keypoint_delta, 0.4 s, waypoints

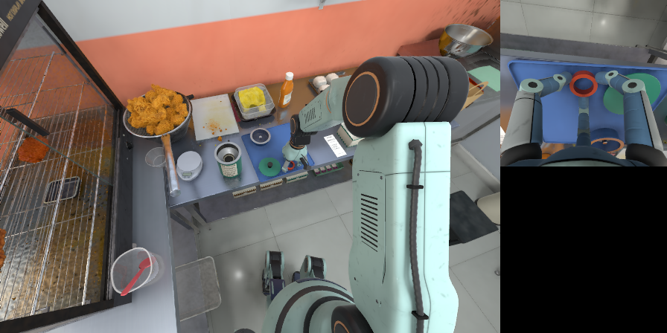R 174 703 409, 0 100 0, -99 0 13, 41, tips 0 -29 147, 25 14 147, -24 14 147. Camera 723, 0 87 49, 100 0 0

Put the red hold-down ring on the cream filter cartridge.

R499488500483501502517501498t500509497i488493495m512493494
